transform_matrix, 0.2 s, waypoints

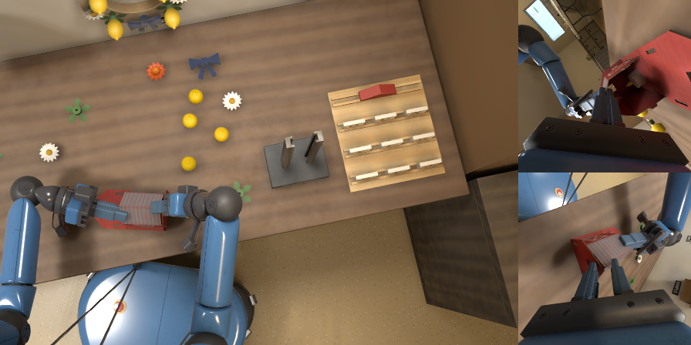R 393 -48 109, -9 70 -71, -9 70 71, 26. L 365 48 84, -7 -98 -20, 73 9 -68, 1. Base. Camera 313 -299 1410, 15 3 -99, 16 -99 -1
right matrix: -0.993 -0.086 -0.086 0.393 -0.122 0.701 0.703 -0.048 0.000 0.708 -0.706 0.109; gripper: 0.026
left matrix: -0.679 0.731 -0.070 0.365 0.194 0.086 -0.977 0.048 -0.708 -0.677 -0.200 0.084; gripper: 0.001
base: 0.000 0.000 0.000

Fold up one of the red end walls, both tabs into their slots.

right matrix: -0.992 -0.086 -0.088 0.393 -0.123 0.700 0.704 -0.041 0.001 0.709 -0.705 0.108
left matrix: -0.679 0.731 -0.070 0.365 0.197 0.090 -0.976 0.047 -0.708 -0.676 -0.205 0.083; gripper: 0.003
